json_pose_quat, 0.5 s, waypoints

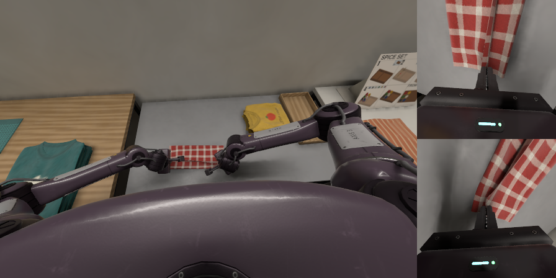R 351 -101 785, 33 0 -94, 83 47 29, 2. L 382 179 781, 32 0 -95, -94 6 -32, 2. Base. Head -6 62. Camera 119 -6 1495, 47 -5 -88, -10 -100 0
{"right": {"position": [0.351, -0.101, 0.785], "rotation": [0.145, 0.505, 0.846, 0.085], "gripper": 0.002}, "left": {"position": [0.382, 0.179, 0.781], "rotation": [0.121, -0.675, 0.719, -0.111], "gripper": 0.002}, "base": [0.000, 0.000, 0.000], "head": [-0.098, 1.080]}

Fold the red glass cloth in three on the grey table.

{"right": {"position": [0.345, -0.101, 0.775], "rotation": [0.149, 0.488, 0.856, 0.086], "gripper": 0.000}, "left": {"position": [0.379, 0.179, 0.775], "rotation": [0.122, -0.675, 0.719, -0.113], "gripper": 0.000}}
